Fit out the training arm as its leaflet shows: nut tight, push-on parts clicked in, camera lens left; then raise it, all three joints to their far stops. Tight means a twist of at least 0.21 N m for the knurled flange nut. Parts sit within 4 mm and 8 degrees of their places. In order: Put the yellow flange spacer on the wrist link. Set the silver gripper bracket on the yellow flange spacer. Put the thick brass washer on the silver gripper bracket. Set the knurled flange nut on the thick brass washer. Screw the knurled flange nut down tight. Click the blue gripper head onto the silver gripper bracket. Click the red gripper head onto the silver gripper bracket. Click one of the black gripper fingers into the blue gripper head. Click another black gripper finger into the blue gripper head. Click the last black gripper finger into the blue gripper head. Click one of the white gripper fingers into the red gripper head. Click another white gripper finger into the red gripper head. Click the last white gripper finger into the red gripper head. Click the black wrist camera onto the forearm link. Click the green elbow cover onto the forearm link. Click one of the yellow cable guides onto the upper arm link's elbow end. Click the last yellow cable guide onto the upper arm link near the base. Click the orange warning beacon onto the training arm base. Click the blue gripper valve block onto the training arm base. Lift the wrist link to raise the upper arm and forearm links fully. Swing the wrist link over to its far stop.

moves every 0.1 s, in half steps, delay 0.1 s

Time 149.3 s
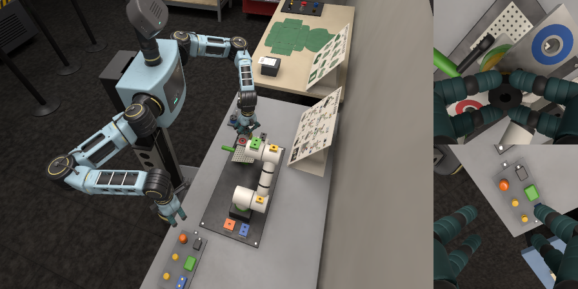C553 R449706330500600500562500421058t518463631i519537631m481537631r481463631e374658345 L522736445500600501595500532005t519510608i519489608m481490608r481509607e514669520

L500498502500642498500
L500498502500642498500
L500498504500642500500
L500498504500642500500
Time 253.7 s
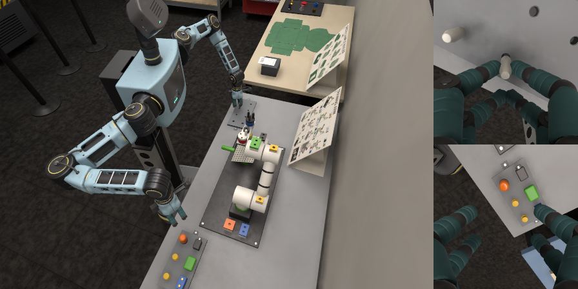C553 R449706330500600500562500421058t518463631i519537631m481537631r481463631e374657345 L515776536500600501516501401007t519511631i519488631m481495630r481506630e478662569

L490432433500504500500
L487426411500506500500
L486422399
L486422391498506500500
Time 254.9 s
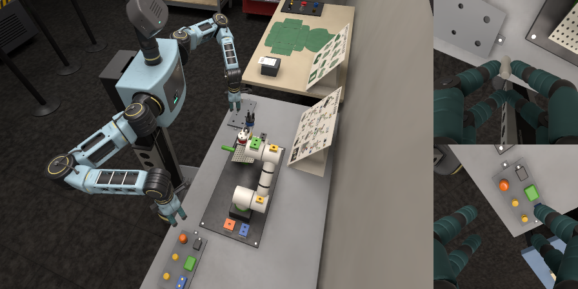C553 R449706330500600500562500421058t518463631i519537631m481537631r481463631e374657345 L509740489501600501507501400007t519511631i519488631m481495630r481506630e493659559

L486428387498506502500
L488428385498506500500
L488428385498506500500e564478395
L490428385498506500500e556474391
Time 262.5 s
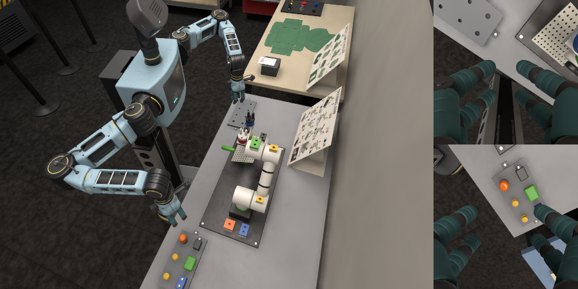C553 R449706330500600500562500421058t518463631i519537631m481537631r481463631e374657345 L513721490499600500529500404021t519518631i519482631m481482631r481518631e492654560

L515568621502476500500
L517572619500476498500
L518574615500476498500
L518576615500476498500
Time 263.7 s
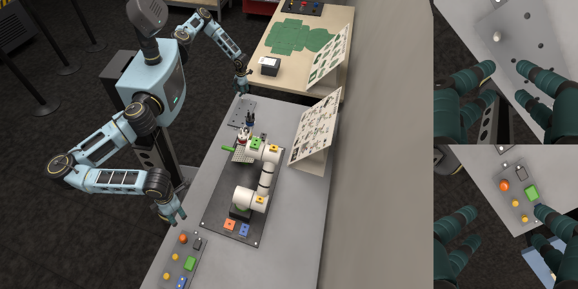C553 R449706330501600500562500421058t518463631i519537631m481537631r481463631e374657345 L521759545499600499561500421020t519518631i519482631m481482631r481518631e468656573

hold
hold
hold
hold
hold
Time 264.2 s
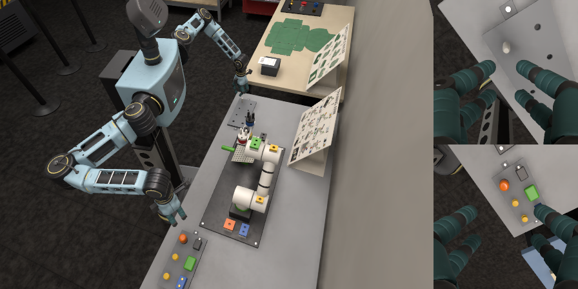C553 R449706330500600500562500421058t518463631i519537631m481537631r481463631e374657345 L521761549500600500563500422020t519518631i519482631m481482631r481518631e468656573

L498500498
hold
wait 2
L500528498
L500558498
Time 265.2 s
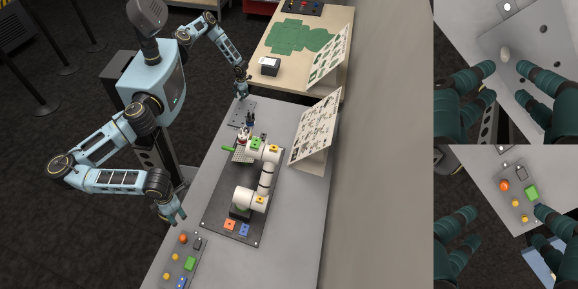C553 R449706330501600500562500421058t518463631i519537631m481537631r481463631e374657345 L521773548499600500563500422020t519518631i519482631m481482631r481518631e475661570

L498530502e517514489
hold
hold
Lt500496500i500506500m500505500r500496501
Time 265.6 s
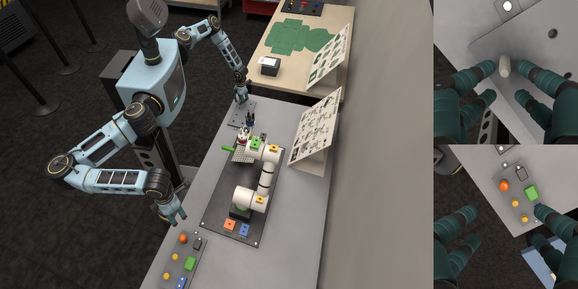C553 R449706330500600500562500421058t518463631i519537631m481537631r481463631e374657345 L521780548500600500563500422020t519518631i519482631m481482631r481518631e479664568

hold
Lt500496500
Lt500496500i500506500m500505500r500495500
Lt500496500i500506500m500505500r500494500
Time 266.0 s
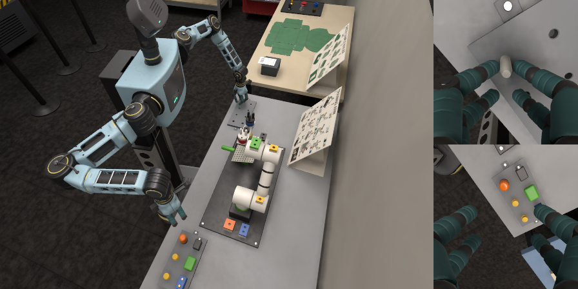C553 R449706330500600500562500421058t518463631i519537631m481537631r481463631e374657345 L521780548500600500563500422012t519515631i519487631m481486631r481515631e479664568

Lt499498500i500501499m500505500
Lt499501500m500505500r500494500
Lm500505500r500494500
Lt500501500m500505500r500494500
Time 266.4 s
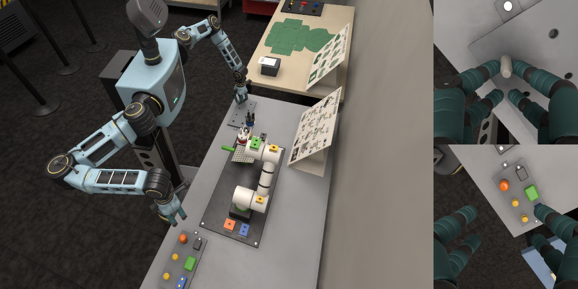C553 R449706330500600500562500421058t518463631i519537631m481537631r481463631e374657345 L521780548500600500563500422010t518513631i519487632m481491631r481510631e479664568

Lt500497499i500505499m500502499r500497498
Lt500493498i500509497m500507496r500493496
Lt500490496i500514494m500511493r500489493
Lm500511494r500489494
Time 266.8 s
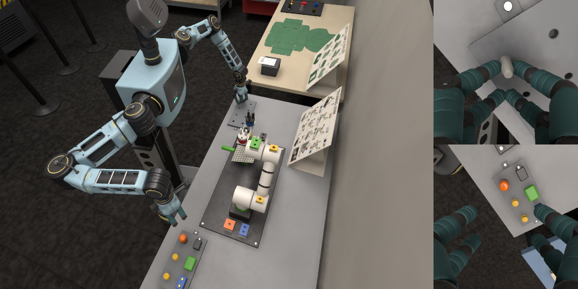C553 R449706330500600500562500421058t518463631i519537631m481537631r481463631e374657345 L521780548500600500563500422009t518513631i519489631m481493631r481506631e479664568

Li500514494r500489494
hold
hold
L500484500
L500470498
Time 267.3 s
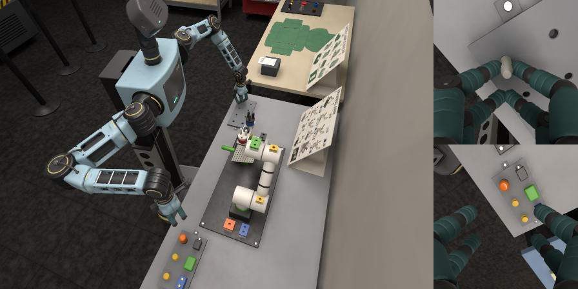C553 R449706330500600500562500421058t518463631i519537631m481537631r481463631e374657345 L521780548500600500563500422007t518512630i519489631m481494630r481505630e479664568

L498456492
L495448482
L490438457500496500500
L486428433500492500500
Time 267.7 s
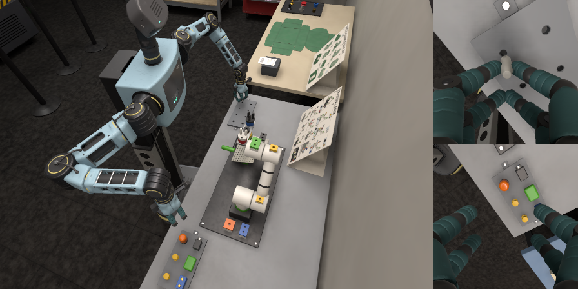C553 R449706330500600500562500421058t518463631i519537631m481537631r481463631e374657345 L521774547500600500563500422007t518512630i519489631m481494630r481505630e476661570

L483420411500490500500
L482416397500488500500
L480414391500486500500
L480414389500486502500
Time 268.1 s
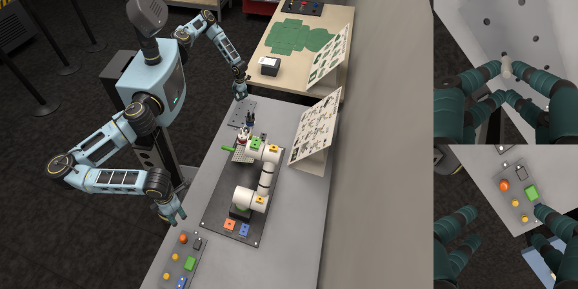C553 R449706330500600500562500421058t518463631i519537631m481537631r481463631e374657345 L519761534501600500567500426007t518512630i519489631m481494630r481505630e472658572

L480416389498486502500
L480416389498486502500
L482418387498484502500
L482418387500484502500
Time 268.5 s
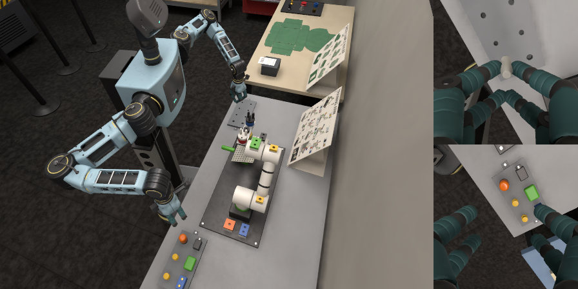C553 R449706330500600500562500421058t518463631i519537631m481537631r481463631e374657345 L515747515501600500573499431007t518512630i519489631m481494630r481505630e475657571

L482420385500484502500e574494460
L482420385500484502500
L484420385500484500500
L484422385500484500500
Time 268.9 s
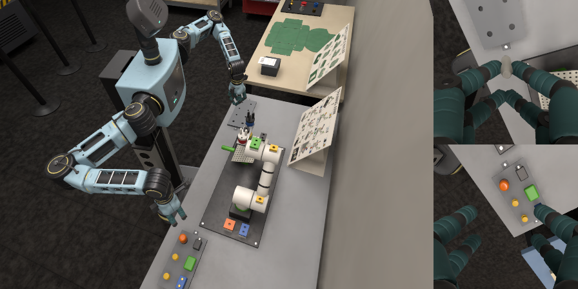C553 R449706330500600500562500421058t518463631i519537631m481537631r481463631e374657345 L513733496500600500579500439007t518512630i519489631m481494630r481505630e486657565

L487422383498484500500
L487424383498484502500
L489426381498484502500e580476400
L489430381498484502500
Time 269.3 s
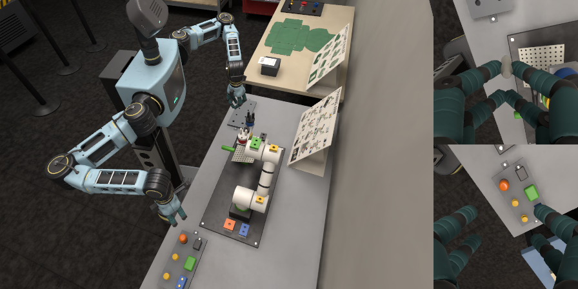C553 R449706330500600500562500421058t518463631i519537631m481537631r481463631e374657345 L511720477501600501584500446007t518512630i519489631m481494630r481505630e501655552

L491434377498486500500
L493438375500486500500
L497446374498486500500
L501454372498486500500
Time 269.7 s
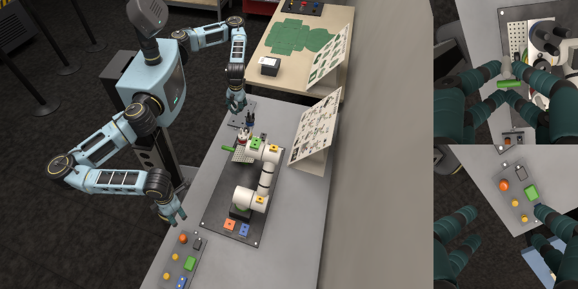C553 R449706330500600500562500421058t518463631i519537631m481537631r481463631e374657345 L510709456500600501589500454007t518512630i519489631m481494630r481505630e512651532

L507472368498486500500
L511488370498488500500
L514506387498490500500
L515518409
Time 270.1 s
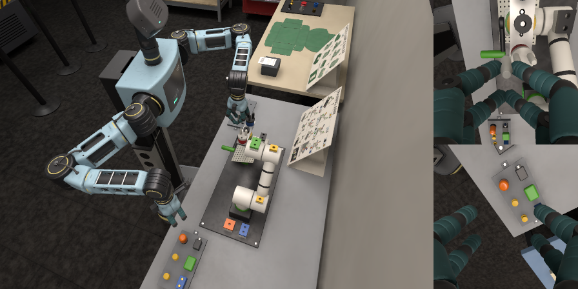C553 R449706330500600500562500421058t518463631i519537631m481537631r481463631e374657345 L511703434499600502592501461007t518512630i519489631m481494630r481505630e517649510

L511518445
hold
hold
hold
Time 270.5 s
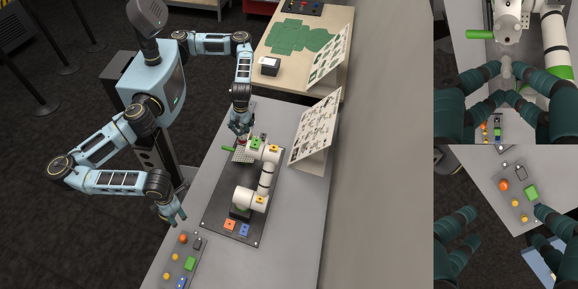C553 R449706329500600500562500421058t518463631i519537631m481537631r481463631e374657345 L513705421499600501593501464007t518512630i519489631m481494630r481505630e516650498

L500500504498500498500
L500500502t500493498i500515493
hold
L502510506
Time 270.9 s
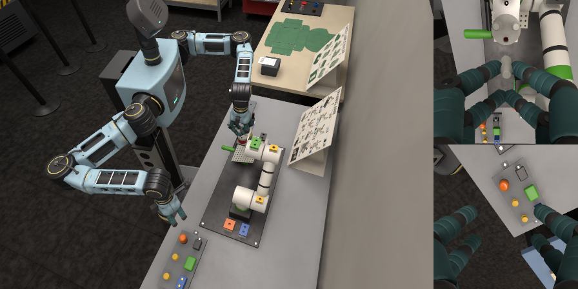C553 R449706330500600500562500421058t518463631i519537631m481537631r481463631e374657345 L513706422500600500593500464007t518512630i519489631m481494630r481505630e516650498

L503526514
L505544518
L503556516
L501556512500500498500
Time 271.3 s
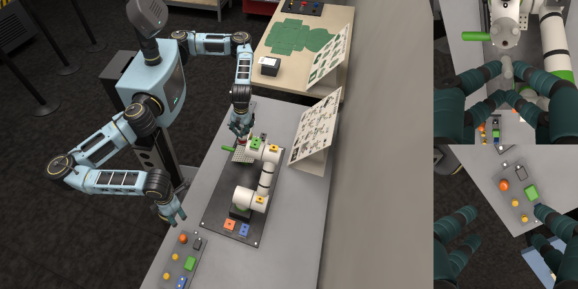C553 R449706330500600500562500421058t518463631i519537631m481537631r481463631e374657345 L514708422500600500593500464007t518513631i519490631m481494630r481505630e516651499

L500546506
L498530504
L498514504
hold
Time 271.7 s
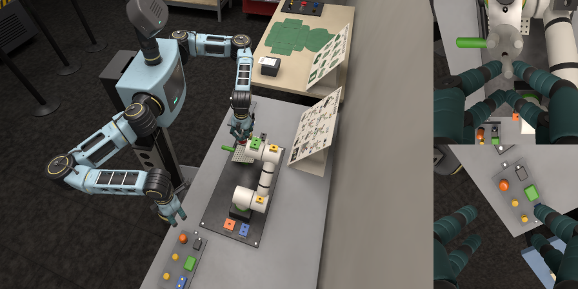C553 R449706330500600500562500421058t518463631i519537631m481537631r481463631e374657345 L514717424501600501593500464007t518513631i519490630m481494630r481505630e516655500

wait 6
L498498504
hold
hold
hold
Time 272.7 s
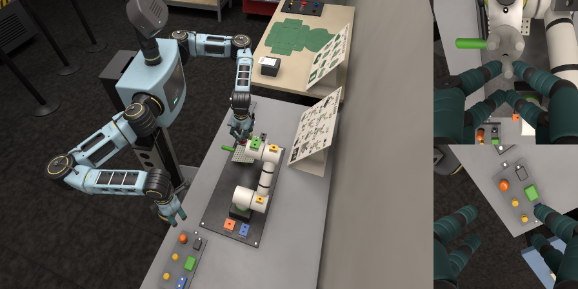C553 R449706330500600500562500421058t518463631i519537631m481537631r481463631e374657345 L514718424501600500593499464007t518513631i519490630m481494630r481505630e516655500

L498500504t500486493i500522488m500519489r500481489
L498500504500500502500t500478489i500532479m500529480r500471480
L498504502t500476487i500534476m500532477r500468477
L498506502i500535476
L498510502
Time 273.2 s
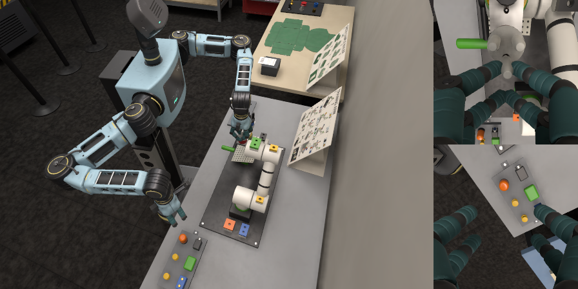C553 R449706330500600500562500421058t518463631i519537631m481537631r481463631e374657345 L514718424500600500593500464006t518512630i519490630m481495630r481505630e516656501

L498512502
L498512502
L498512504
L498512504
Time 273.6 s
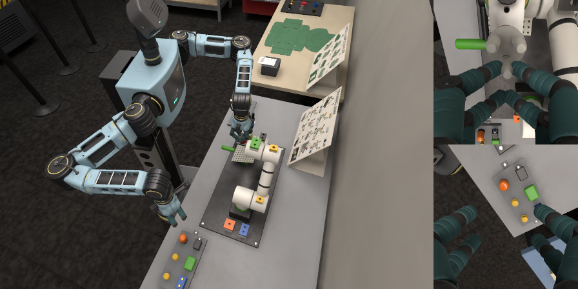C553 R449706330500600500562500421058t518463631i519537631m481537631r481463631e374657345 L514720424500600501593500464005t518511630i519490630m481495629r481505630e516657500

L498512502
L498516502
L500520502500500500500
L500520502
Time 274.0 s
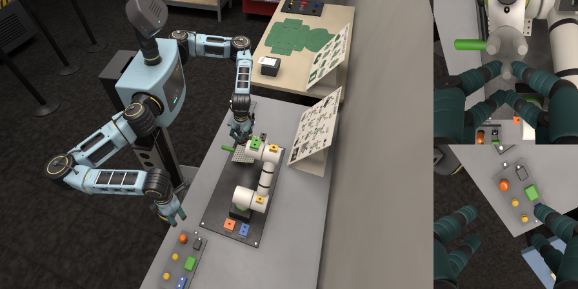C553 R449706330501600500562500421058t518463631i519537631m481537631r481463631e374657345 L514721424501600501593500464005t518511630i519490630m481495629r481505630e516657500

Li500534477
hold
hold
hold
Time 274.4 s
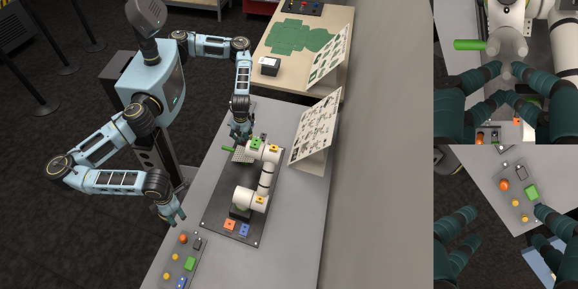C553 R449706330501600500562500421058t518463631i519537631m481537631r481463631e374657345 L514722424501600501593499464005t518511630i519490630m481495629r481505630e516657499

L500510506t500488495i500519491m500517491r500483491
L500504506t501500500i500501500m500499500r500499500
Lt500502500i500498500m500498500r500502500
L500502504t500504500i500496500m500496500r500504500
Lt500506500i500494500m500491500r500510500
Lt500507501i500493500m500491501r500510501
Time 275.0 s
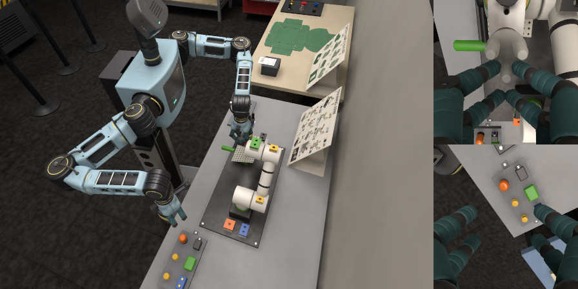C553 R450706330500600500562500421058t518463631i519537631m481537631r481463631e374657345 L514723424501600501593500464011t518514630i519487631m481492630r481507630e516657500

Lt500503501i500495500m500492501r500509501
Li500498500
Lm500497500r500503500
R500502502t500505500i500495500m500495500r500505500 L500498504m500498500
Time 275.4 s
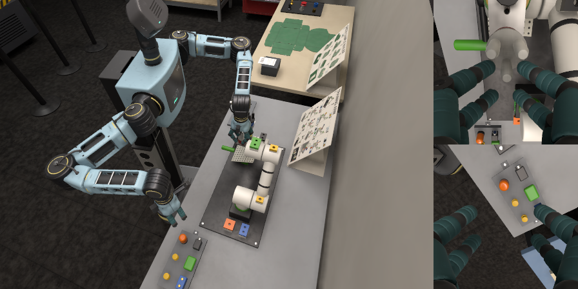C553 R449706330501600500562500421058t518463631i519537631m481537631r481463631e374657345 L514722424500600501593500464022t518519631i519481631m481484631r481517631e516657500

R504522500500494500500 L500486504
R510548497500488500500t500505500i500495500 L498470504
R516580493500480500500t500505500i500495500m500495500r500505500e519498481 L498454502
R523602489500472500500t500505500i500495500m500495500r500505500e528502474 L500444506e504470504
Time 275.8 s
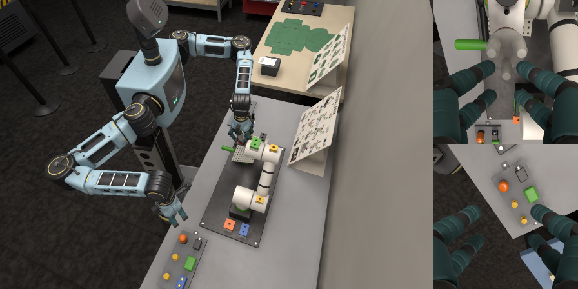C553 R450708329500600501563500422051t518467631i519534631m481534631r481466631e375656344 L514721424500600501593500464021t518519631i519482631m481482631r481518631e516656500

R527618487498464500500e540498464 L501444524e505468522
R529624488498460498500t500502500e548500461 L501446550
R529626490498460498500t500506499i500491499m500491499r500509499e557500457 L505452584
R529626490498460498500t500502500i500497500m500497500r500503500 L508458613
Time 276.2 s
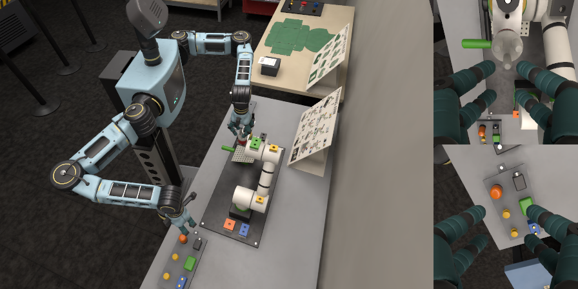C553 R455728327499600501577501436041t518472631i519529631m481529631r481471631e381656339 L514711427501600500593499464021t518519631i519482631m481482631r481518631e517652504

R529626488498460498500t500507499i500489498m500489498r500511498e587486447 L509470631
R527622487498464498500t500497501i500503501m500503501r500497501e601484448 L510484639
R523606489498470498500 L512498641
R519584491498478498500 L512508641
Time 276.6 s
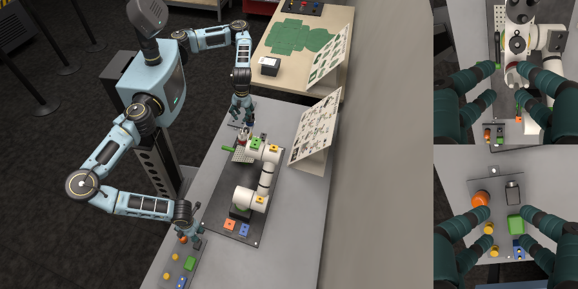C553 R460750324499600501589501455029t518477630i519522630m481522630r481478630e395655330 L516706447501600500593499464021t518519631i519482631m481482631r481518631e515649524

R512552495498486498500 L512520641
Rm500501500 L510528641
R500506502 L508536641
L508542639
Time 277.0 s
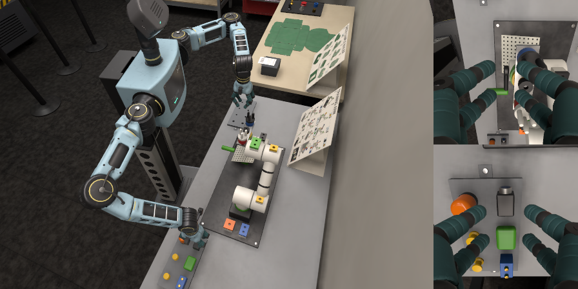C553 R463761323499600500593501464039t518472631i519527631m481527631r481473631e405655326 L519708470501600499593499464021t518519631i519482631m481482631r481518631e505651546

L508546637
L508546635
L506544635
L503540632
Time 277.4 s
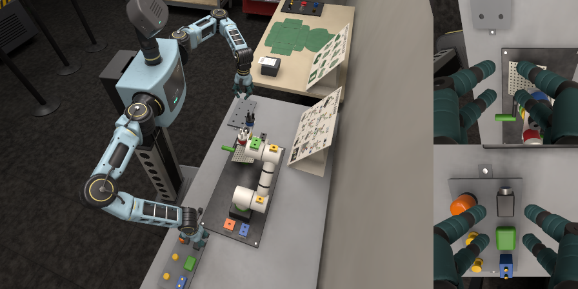C553 R462761323500600500593500464039t518472631i519527631m481527631r481473631e405655326 L521715492500600500593500464021t518519631i519482631m481482631r481518631e490653562

L499530620
L496518600
L496508564
L498504532
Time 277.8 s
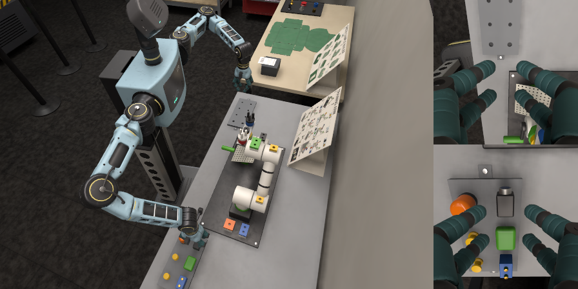C553 R462761323500600500593500464039t518472631i519527631m481527631r481473631e405655326 L521721512500600500593500464021t518519631i519482631m481482631r481518631e474653571

hold
hold
hold
hold
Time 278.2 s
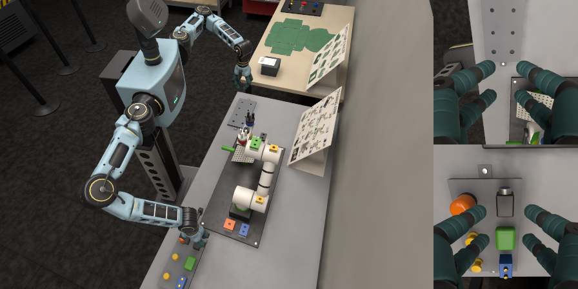C553 R463761323500600500593500464039t518472631i519527631m481527631r481473631e406655326 L521721516500600500593500464021t518519631i519482631m481482631r481518631e471653573

R494528498
R494558496
R494580496
R496586498
